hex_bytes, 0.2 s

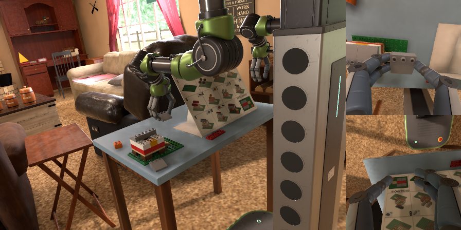R 369 264 1134, 0 100 0, -76 0 -65, 42, tips 0 -30 145, 12 30 146, -12 29 147. L -82 334 984, -4 100 7, 78 -1 63, 41, tips 0 28 144, 12 -30 147, -12 -30 146. Base. Camera 462, -4 33 94, 99 13 0

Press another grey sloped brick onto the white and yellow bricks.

80A8007FE8007F6800A988008008008008008008008008007F78017FB80080A800CAE8008008008008008008008008006DF801806
